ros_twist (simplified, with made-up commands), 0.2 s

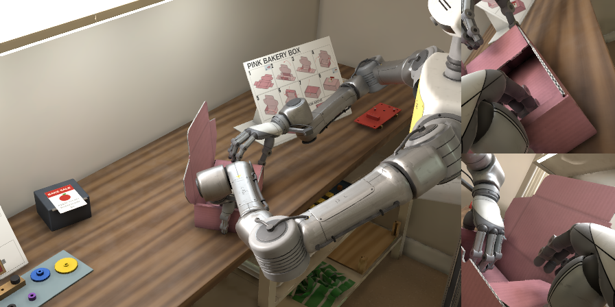R 566 -111 90, 27 52 -81, 62 55 56, 78, tips 11 4 134, 25 98 135, 6 98 136, -11 99 131. L 571 88 17, 1 -3 -100, -4 100 -3, 52, tips 13 -17 134, 25 -84 135, 7 -85 135, -11 -85 131. Base. Camera 223 1409 1063, 22 -83 -52, -96 -26 2

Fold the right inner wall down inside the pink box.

right_twist: {linear: {x: 0.001, y: 0.014, z: -0.018}, angular: {x: -0.36, y: 0.09, z: 0.09}}
right_gripper: {position: 0.078}
right_thumb: {thumb_x: 0.000, thumb_y: 0.000, thumb_z: 0.000}
right_index: {index_x: 0.000, index_y: 0.000, index_z: 0.000}
right_middle: {middle_x: 0.000, middle_y: 0.000, middle_z: 0.000}
right_ring: {ring_x: 0.000, ring_y: 0.000, ring_z: 0.000}
left_twist: {linear: {x: 0.000, y: 0.000, z: 0.000}, angular: {x: 0.00, y: 0.00, z: 0.00}}
left_gripper: {position: 0.051}
left_thumb: {thumb_x: 0.000, thumb_y: 0.000, thumb_z: 0.000}
left_index: {index_x: 0.000, index_y: 0.000, index_z: 0.000}
left_middle: {middle_x: 0.000, middle_y: 0.000, middle_z: 0.000}
left_ring: {ring_x: 0.000, ring_y: 0.000, ring_z: 0.000}
cmd_vel: {linear: {x: 0.000, y: 0.000}, angular: {z: 0.00}}
